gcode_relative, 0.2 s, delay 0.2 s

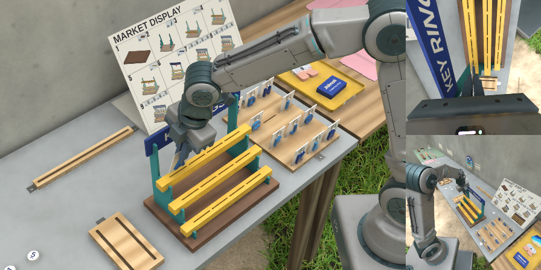R 535 -140 1014, 21 -9 -97, -63 75 -20, 3. Base. Camera 516 672 1895, -2 -70 -71, -100 3 0

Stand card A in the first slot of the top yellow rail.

G91 G1 X-0.1 Y-0.9 Z-5.5 A0.0 B0.0 C0.0 S0.0
